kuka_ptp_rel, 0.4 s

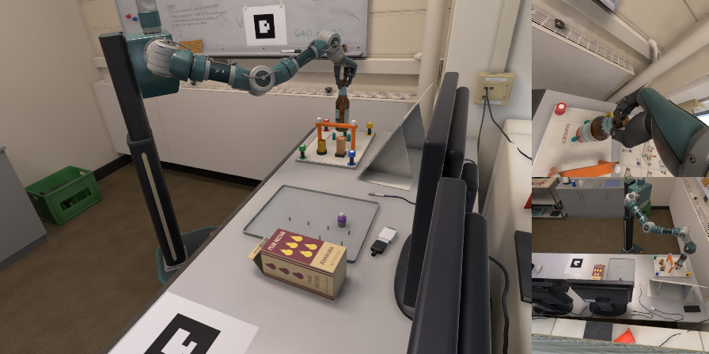R joints 66 11 -22 48 32 -74 -11, 776 -138 1003, 0 0 -100, 94 34 0, 21, tips 16 27 124, 24 62 126, 6 63 125, -10 43 56, -22 41 51. Torso joints 725. Base. Camera 7 -1448 1420, 24 84 -49, 94 -33 -10

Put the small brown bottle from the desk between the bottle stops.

PTP_REL {A1 -1.37, A2 -0.16, A3 -0.36, A4 -0.23, A5 -0.53, A6 2.05, A7 -0.55}
GRIP(6.1)
